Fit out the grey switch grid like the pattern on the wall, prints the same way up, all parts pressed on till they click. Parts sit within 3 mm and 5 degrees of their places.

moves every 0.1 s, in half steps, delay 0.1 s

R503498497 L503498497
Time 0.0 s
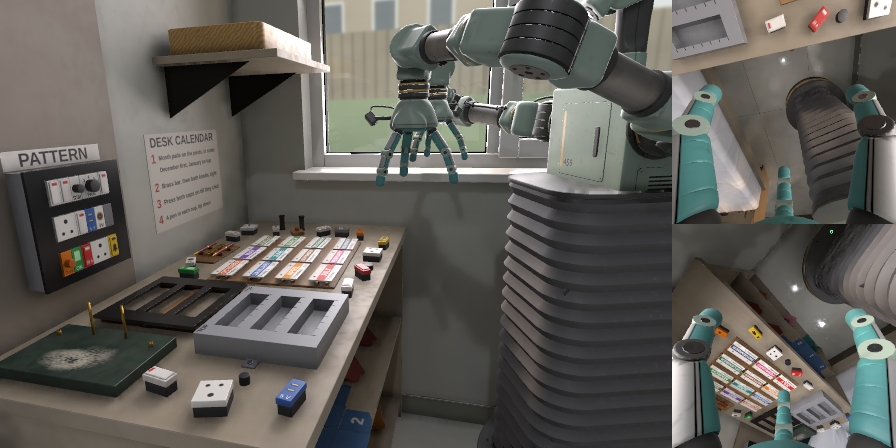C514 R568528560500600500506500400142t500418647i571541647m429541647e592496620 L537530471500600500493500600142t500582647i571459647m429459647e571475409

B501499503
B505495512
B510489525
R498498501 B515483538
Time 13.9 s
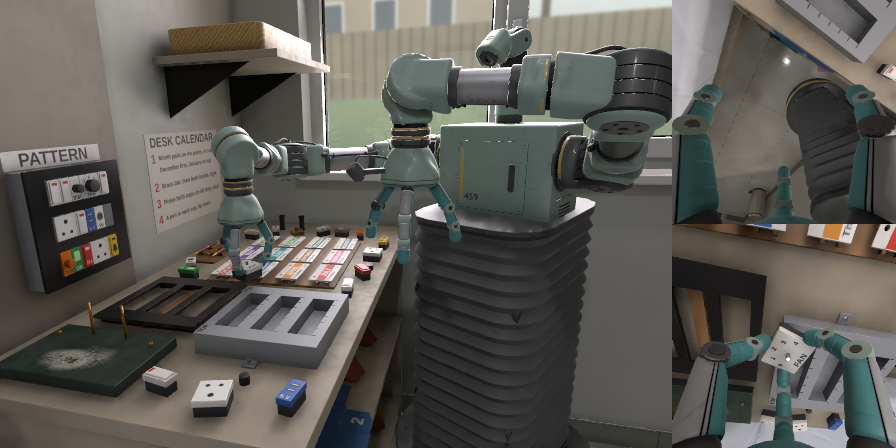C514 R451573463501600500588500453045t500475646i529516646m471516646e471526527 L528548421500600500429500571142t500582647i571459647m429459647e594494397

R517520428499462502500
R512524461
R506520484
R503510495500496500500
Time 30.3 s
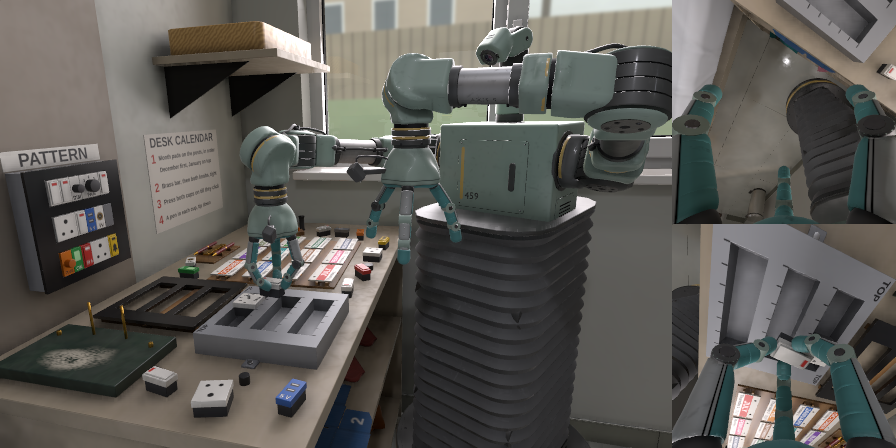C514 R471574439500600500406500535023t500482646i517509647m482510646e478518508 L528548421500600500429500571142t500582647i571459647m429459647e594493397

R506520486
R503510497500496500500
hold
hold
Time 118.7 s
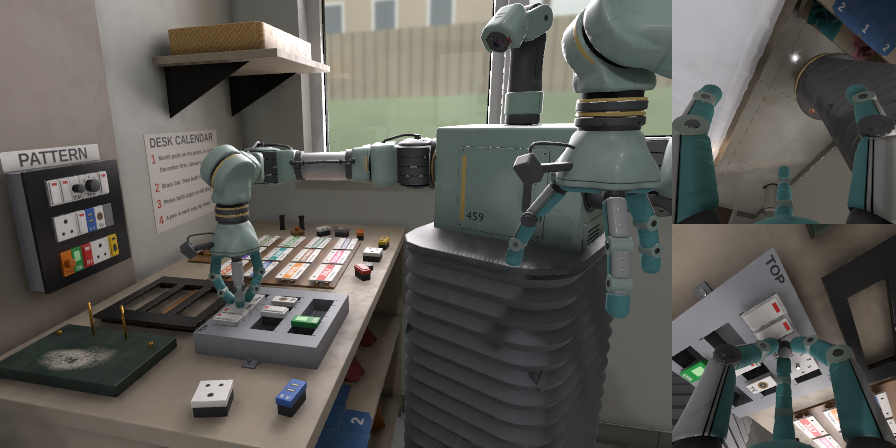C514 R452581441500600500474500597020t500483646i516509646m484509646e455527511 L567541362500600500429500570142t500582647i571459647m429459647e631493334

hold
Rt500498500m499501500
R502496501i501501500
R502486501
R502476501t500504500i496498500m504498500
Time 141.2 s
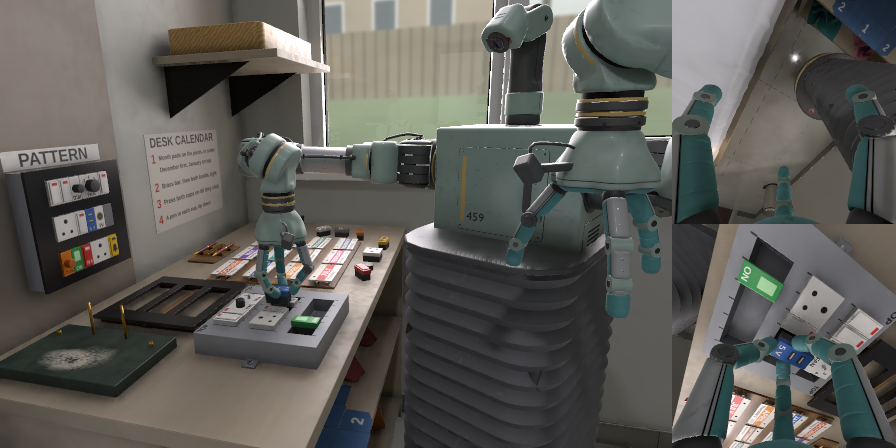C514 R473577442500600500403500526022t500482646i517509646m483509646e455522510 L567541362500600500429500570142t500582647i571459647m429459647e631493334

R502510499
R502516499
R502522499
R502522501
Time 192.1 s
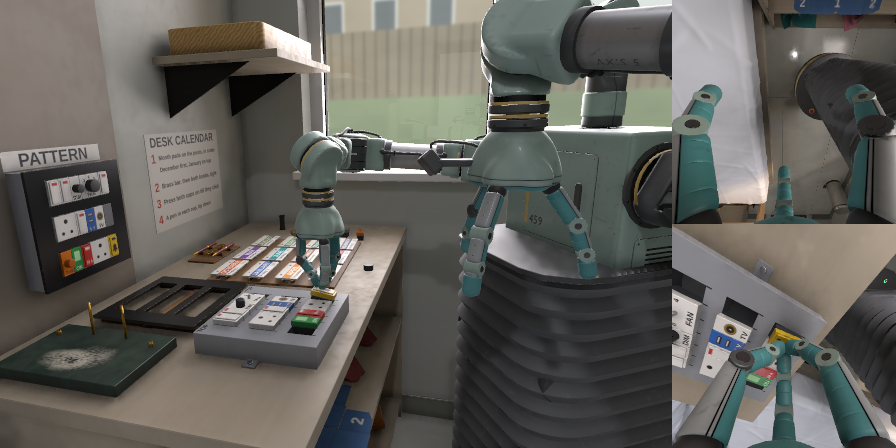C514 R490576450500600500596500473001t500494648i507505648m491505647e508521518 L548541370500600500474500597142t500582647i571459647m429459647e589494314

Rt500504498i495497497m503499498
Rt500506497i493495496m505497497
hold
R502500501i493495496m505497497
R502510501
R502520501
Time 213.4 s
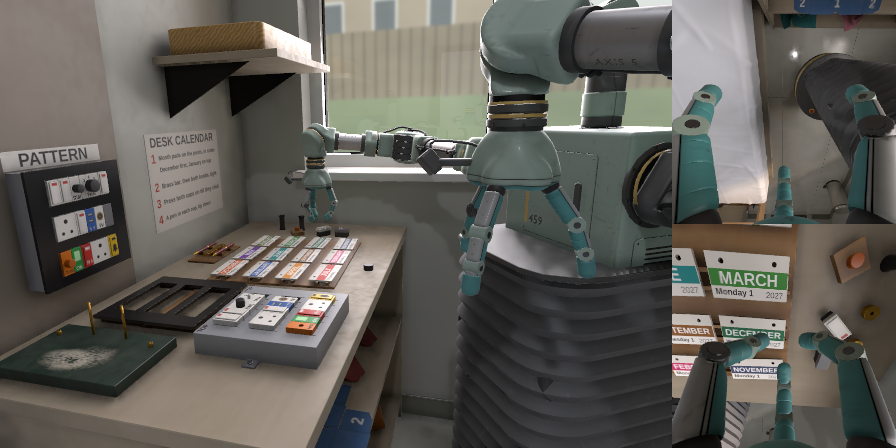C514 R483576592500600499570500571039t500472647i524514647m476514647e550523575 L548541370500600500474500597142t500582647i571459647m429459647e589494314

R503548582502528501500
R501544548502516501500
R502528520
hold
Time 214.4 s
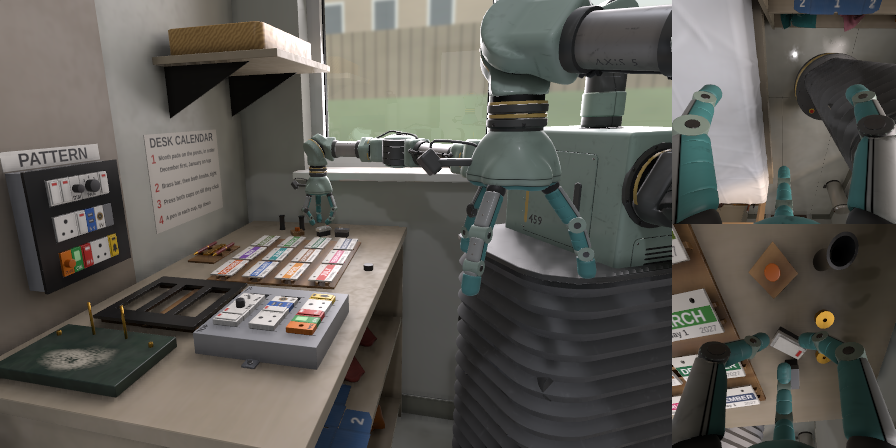C514 R483584606500600500581500559039t500472647i524514647m476514647e545525572 L548541370500600500474500597142t500582647i571459647m429459647e589494314

R504496493
hold
hold
hold
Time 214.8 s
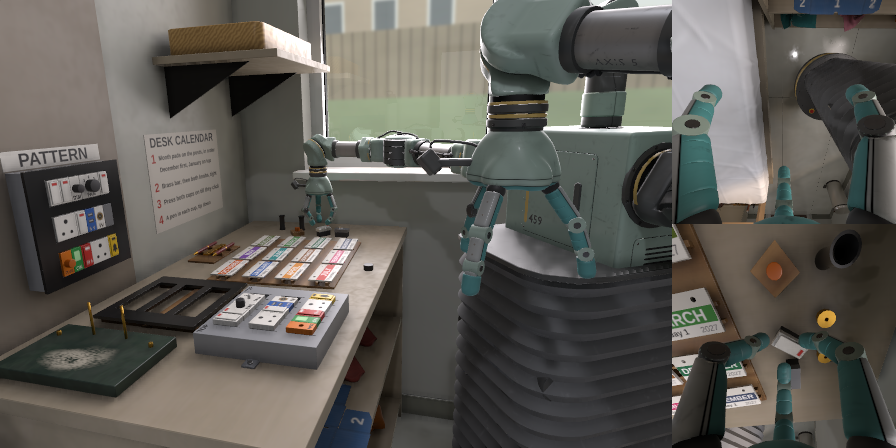C514 R483584606500600500581500559039t500472647i524514647m476514647e546525572 L548541370500600500474500597142t500582647i571459647m429459647e589494314

hold
R503502495500504500500
R505510494499508498500
R505520494
R503526497
R503524497
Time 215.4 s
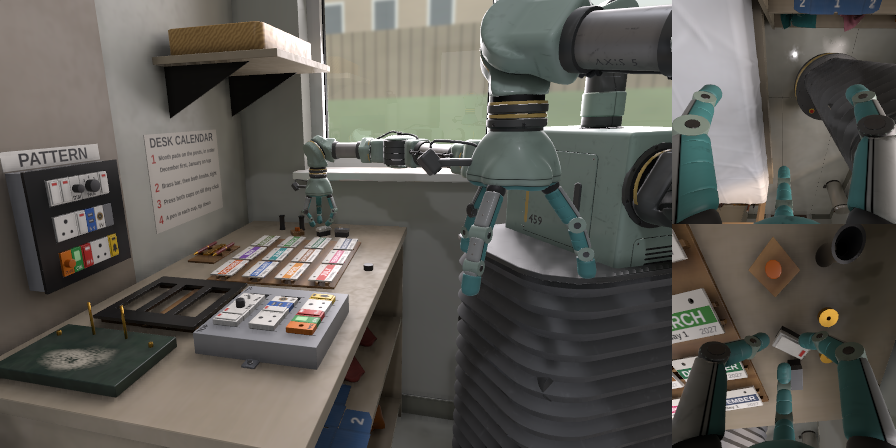C514 R483586605501600500583500556039t500472647i524514647m476514647e546526572 L548541370500600500474500597142t500582647i571459647m429459647e589494314

R501518498
R503510497
hold
hold
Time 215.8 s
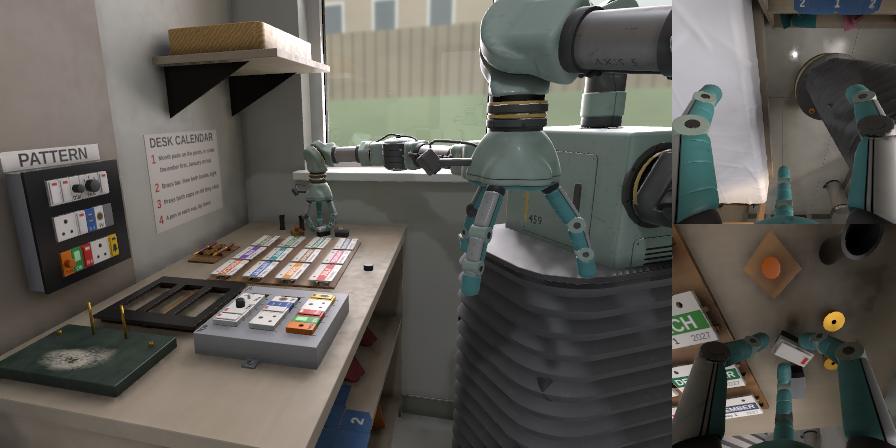C514 R483590605501600500583500556039t500472647i524514647m476514647e546527572 L548541370500600500474500597142t500582647i571459647m429459647e589494314

Rt500505500i496497500m504498500
Rt500506500i495497500m505497500
Rt500506500i495497500
Rt500506500i495497500m505497500
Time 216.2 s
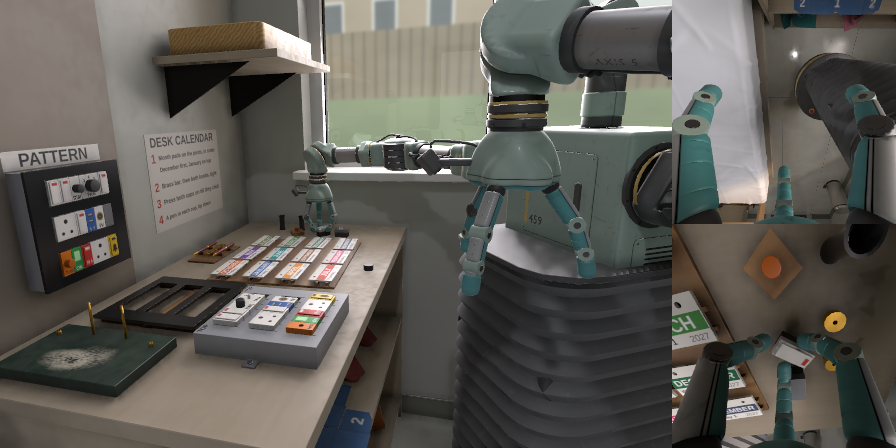C514 R483590605501600500583500556031t500477647i520512647m480512647e546527572 L548541370500600500474500597142t500582647i571459647m429459647e589494314

Rt500506500i495497500m505497500
Rt500506500i499499500m501499500
R502496499t500502499i496498498m503498498
Rt500505497i491495496m508496496
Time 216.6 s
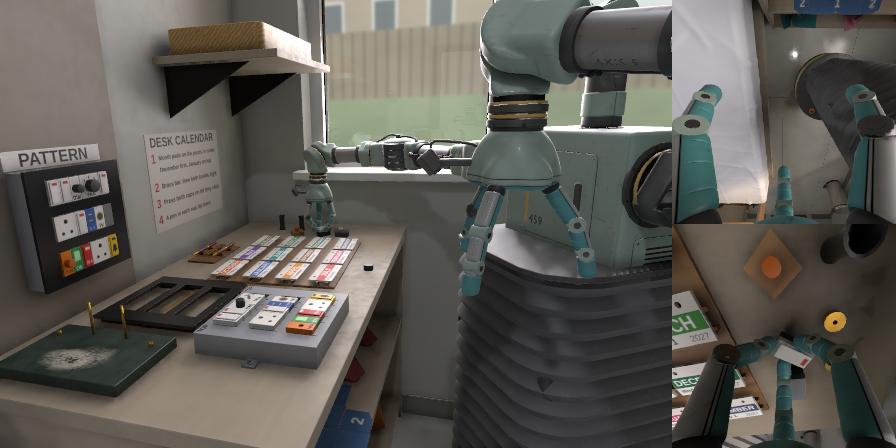C514 R483590605501600500583500556025t500482648i519510648m481511648e546527572 L548541370500600500474500597142t500582647i571459647m429459647e589494314

Rt500507496i487493494m513493494
Rt500508496i487493494m513493494
hold
Ri487495494m512494494
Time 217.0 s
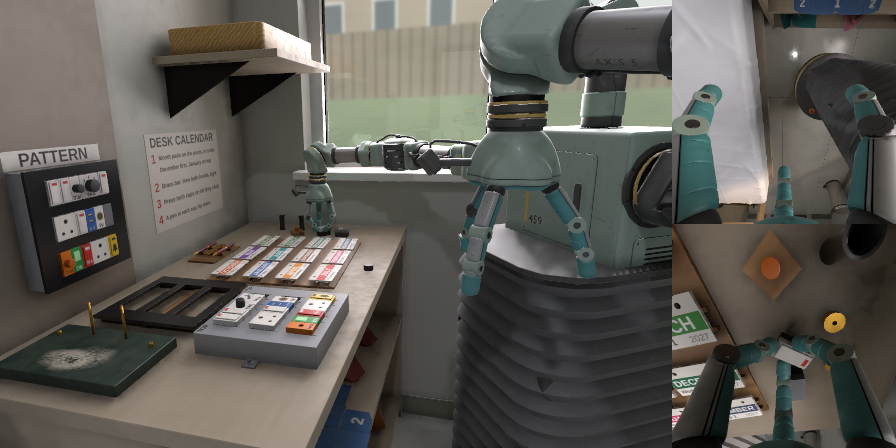C514 R483590605501600500583500556021t500483646i517509647m482510647e545527572 L548541370500600500474500597142t500582647i571459647m429459647e589494314

hold
hold
R503482497
R502466493500498500500
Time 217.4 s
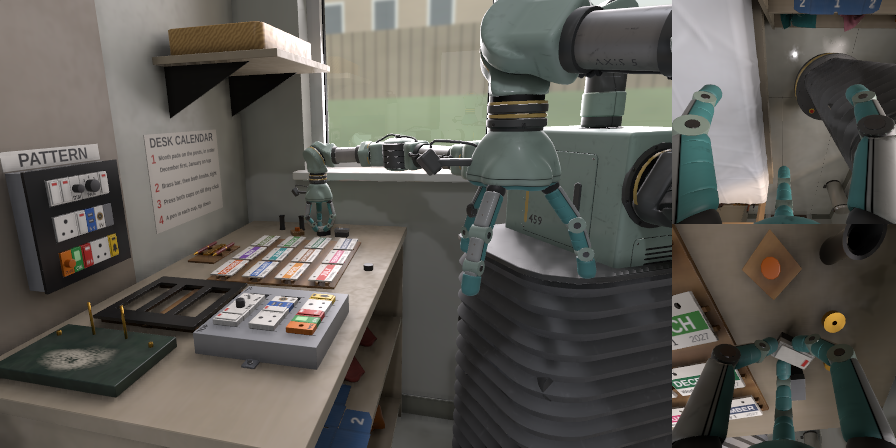C514 R483590605501600500583500556021t500483646i517509647m482509646e545527572 L548541370500600500474500597142t500582647i571459647m429459647e589494314

R500446477501490502500
R497436453501480502500m513495494
R489444414500464500500
R485462377500448500500
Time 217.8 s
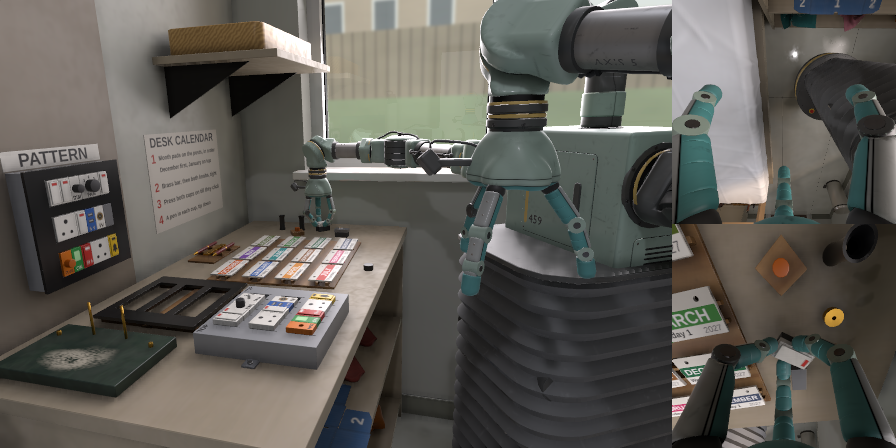C514 R483583601500600500579500561021t500484646i517509647m482510646e548524574 L548541370500600500474500597142t500582647i571459647m429459647e589494314

R478478346500434500500
R477486330500426500500
R474488320500420500500e477488484
R475490316498418501500
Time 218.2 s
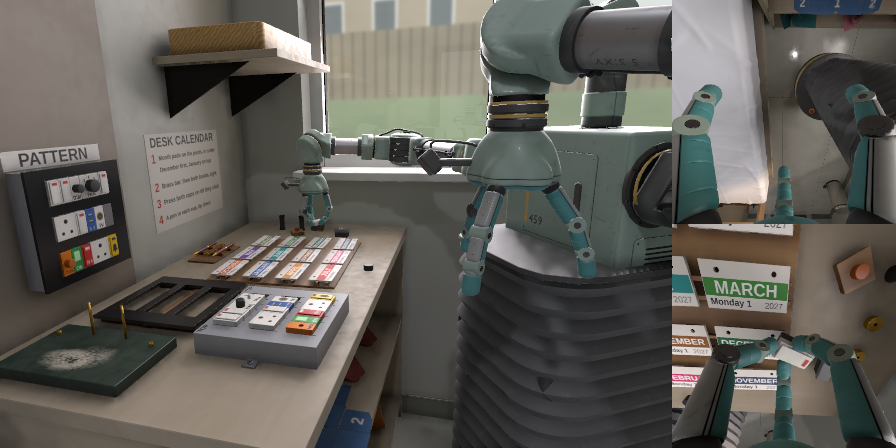C514 R479579579500600501555500584021t500484646i517509647m482510646e549524574 L548541370500600500474500597142t500582647i571459647m429459647e589494314

R475490314498418501500
R475490314498418499500
R475490314499420498500
R475490314500420500500
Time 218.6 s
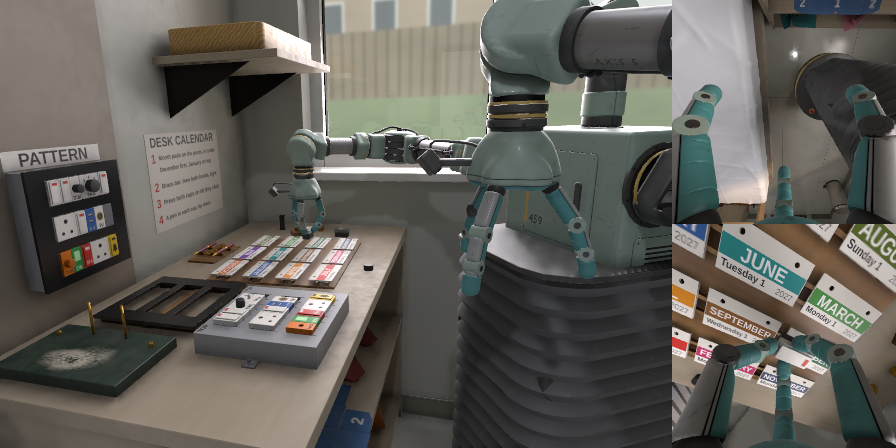C514 R474578551500600500514500599021t500484646i517509647m482510646e541521569 L548541370500600500474500597142t500582647i571459647m429459647e589494314

R475490314500420500500
R475490314498418501500t500506497m513496494
R475490316498418501500
R475490316498418501500
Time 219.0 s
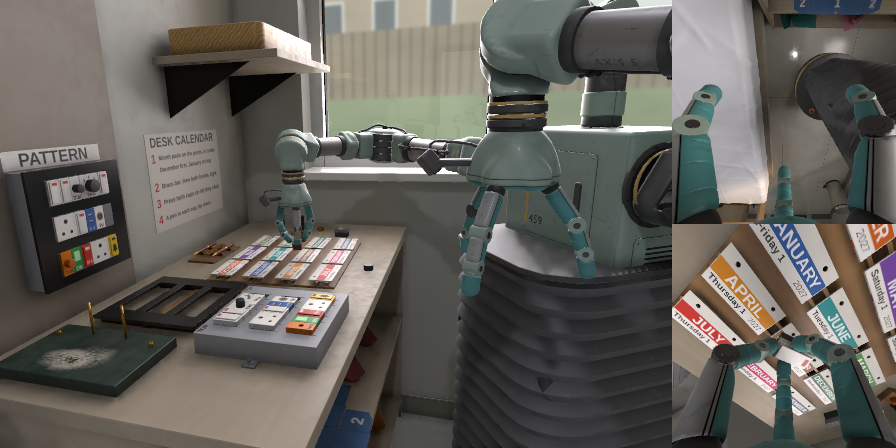C514 R470577522500600500471500596021t500484646i517509647m483510646e528519557 L548541370500600500474500597142t500582647i571459647m429459647e589494314

R473490316500418500500
R473490314500418500500
R473490314500420500500t500506498i486496494
R473490316498420501500
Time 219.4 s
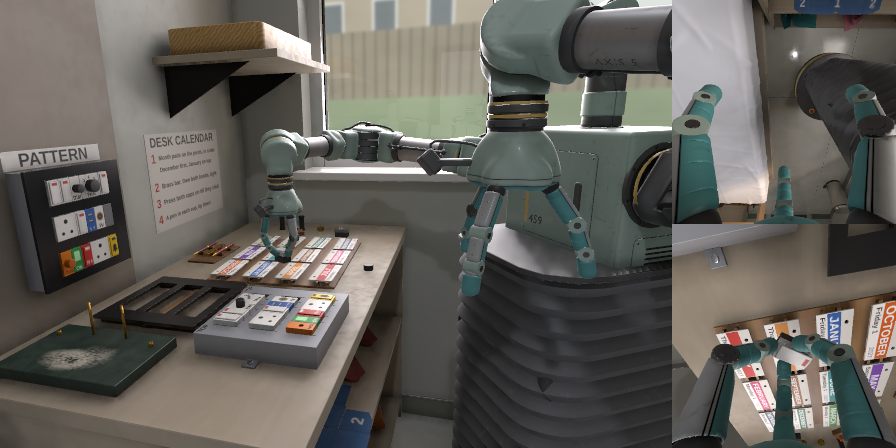C514 R465576494500600501433500574021t500484646i517509647m483510646e516517538 L548541370500600500474500597142t500582647i571459647m429459647e589494314

R476492326498424501500
R478492340498430501500
R484494373501444502500
R490494407501458502500
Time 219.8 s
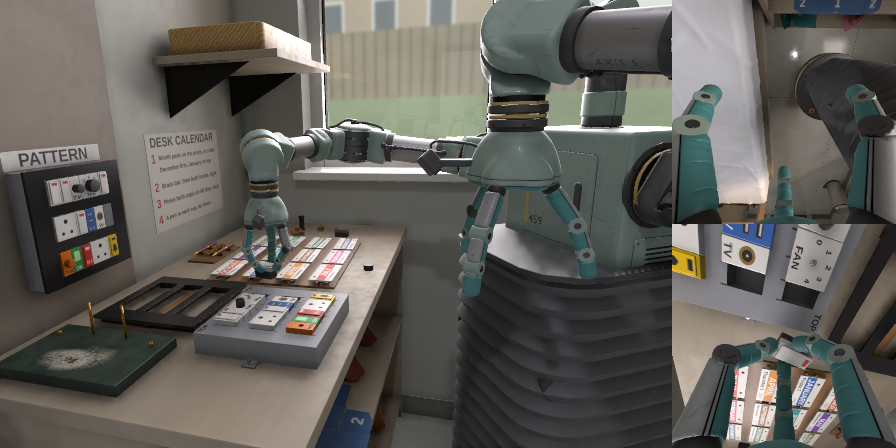C514 R461575467501600500409500542021t500484646i517510647m482510646e508515517 L548541370500600500474500597142t500582647i571459647m429459647e589494314

R495498447
R498502473498488501500
R500504492
R502502499498498501500
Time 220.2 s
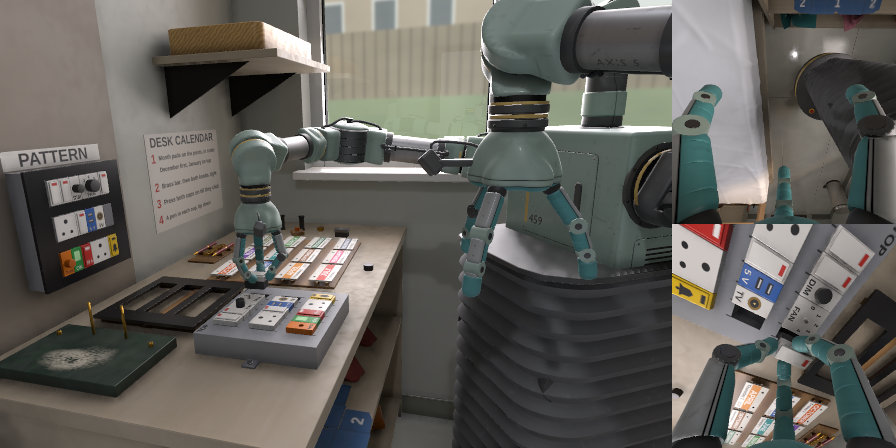C514 R460576458500600501404500529021t500484646i517510647m482510646e507514510 L548541370500600500474500597142t500582647i571459647m429459647e589494314

hold
R502498501
hold
hold
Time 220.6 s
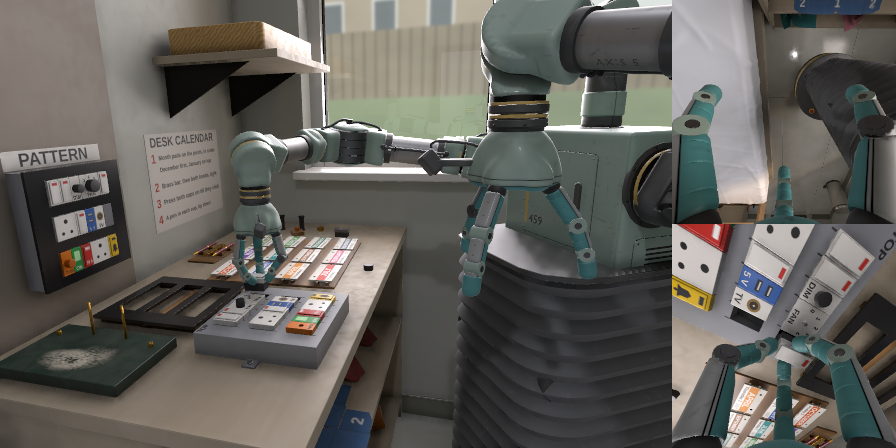C514 R460576458500600500404500528021t500484646i517510647m482510646e507515511 L548541370500600500474500597142t500582647i571459647m429459647e589494314

hold
hold
R503498503
R502498506
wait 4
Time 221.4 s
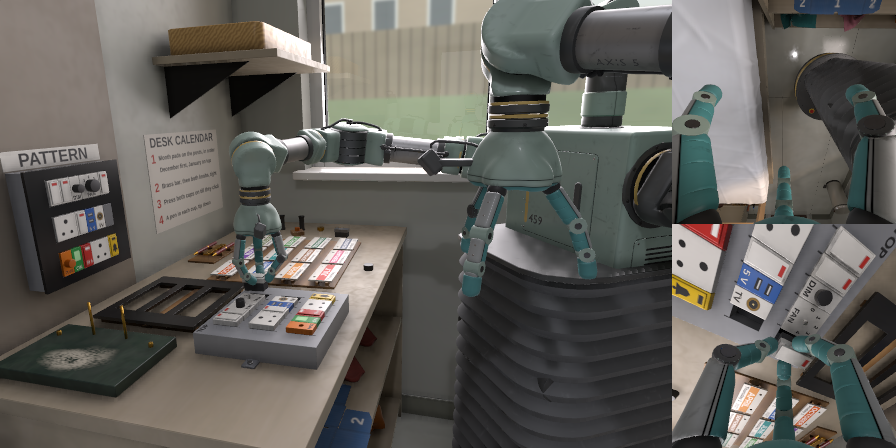C514 R459576458500600500404500528021t500484646i517510647m482510646e507515511 L548541370500600500474500597142t500582647i571459647m429459647e589494314

R504500501500498500500t500505498i486496493m514496494
R506502500
R506508500500496500500
R504514501
R502518501
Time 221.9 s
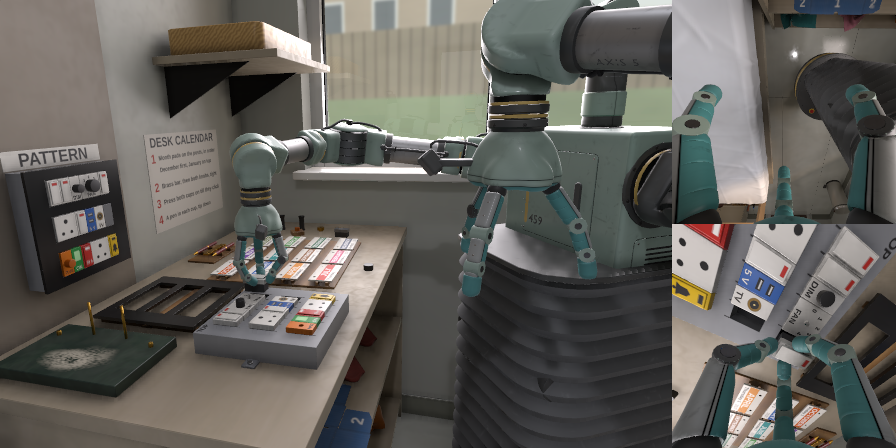C514 R460577458500600500404500527022t500484646i517510646m482510647e507515511 L548541370500600500474500597142t500582647i571459647m429459647e589494314

R502518501
R502518501
R502516501
R502512501
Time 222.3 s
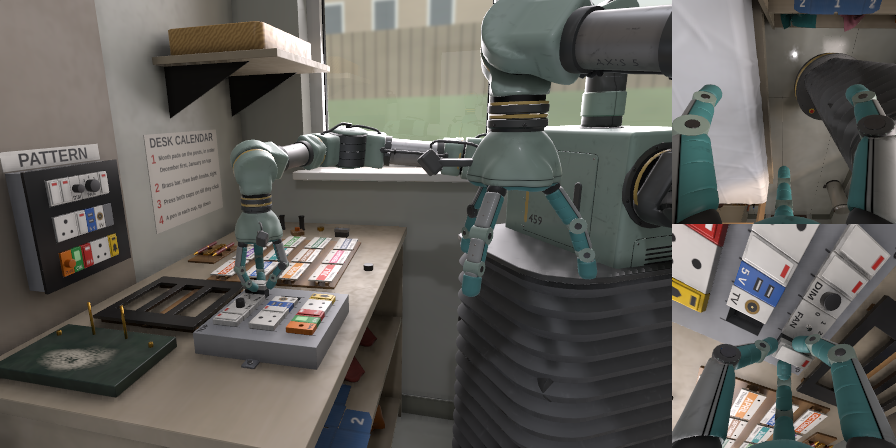C514 R460581458500600500404500527022t500484646i517510646m482510647e507517511 L548541370500600500474500597142t500582647i571459647m429459647e589494314

hold
hold
hold
Rt500502499i493498497m507498497
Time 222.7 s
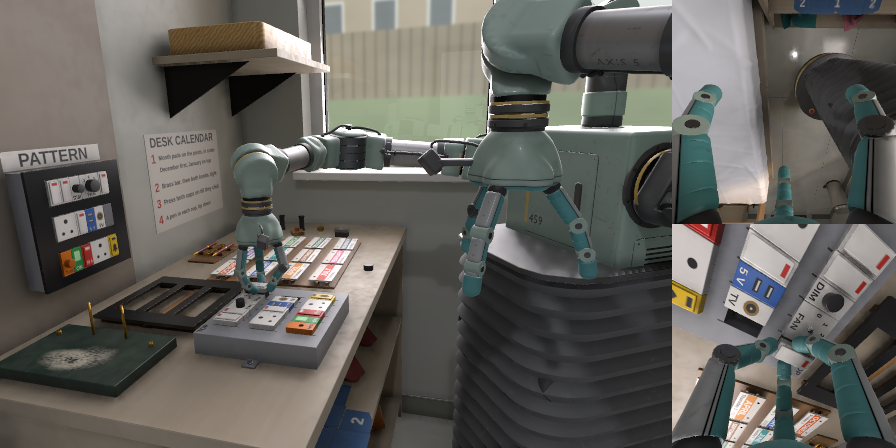C514 R460581458500600500404500527022t500484646i517510646m482510646e507518511 L548541370500600500474500597142t500582647i571459647m429459647e589494314

Rt500501500i500500501m501500500
Rt500498500i501501500m499501500
Rt500497500i502501500m498501500
Rt500496500i503502500m497502500
Rt500494500i504502500m496502500
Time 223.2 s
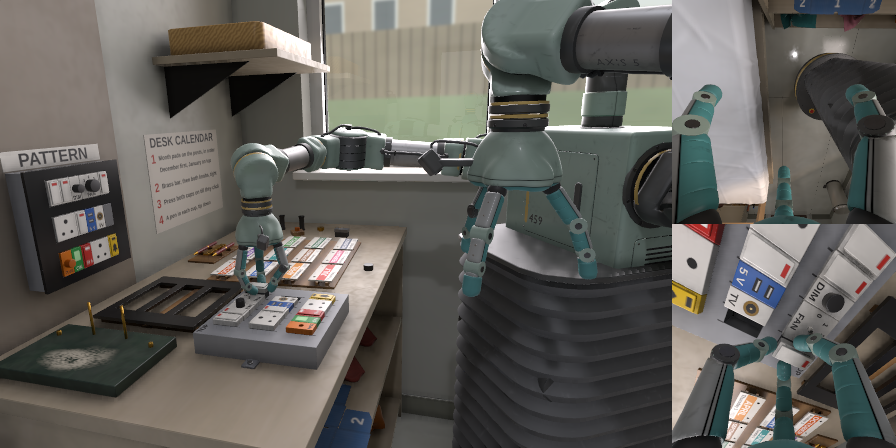C514 R460582458500600500404500527027t500480646i519511647m480512647e507518511 L548541370500600500474500597142t500582647i571459647m429459647e589494314

Rm497502500
Ri503502500m499500500
Rm501500500
Rt500499500
